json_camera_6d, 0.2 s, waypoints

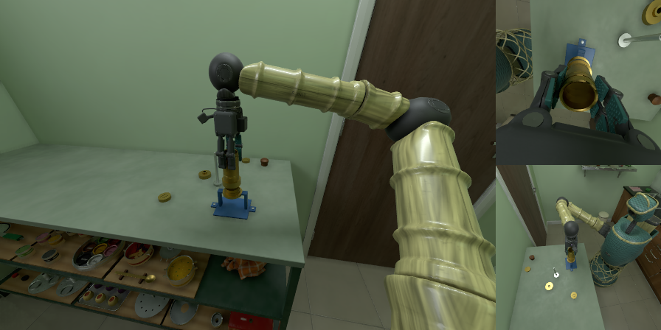R -53 -18 510, -1 88 47, 27 -45 85, 49. Base. Head -19 28. Camera 421, 0 -88 -47
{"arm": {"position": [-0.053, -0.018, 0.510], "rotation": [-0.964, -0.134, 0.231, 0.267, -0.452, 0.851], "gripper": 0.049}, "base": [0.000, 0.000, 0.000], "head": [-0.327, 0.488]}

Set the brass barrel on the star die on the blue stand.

{"arm": {"position": [-0.052, -0.013, 0.513], "rotation": [-0.964, -0.134, 0.231, 0.267, -0.452, 0.851], "gripper": 0.040}, "base": [0.000, 0.000, 0.000], "head": [-0.325, 0.488]}
